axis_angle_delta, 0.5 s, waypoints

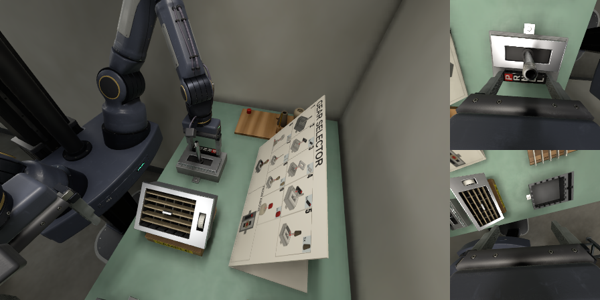R 380 -220 284, 0 0 -100, 0 -100 0, 110. L 347 205 64, 2 -4 -100, -99 -16 -1, 89. Base. Camera 633 -181 592, -31 58 -75, 89 45 -2

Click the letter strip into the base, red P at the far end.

right position: 0.0 0.0 0.0
left position: -0.2 0.2 -0.7; rotation: 0.77 0.58 0.25 1.3; gripper: 7.9
base: 0.0 0.0 0.0
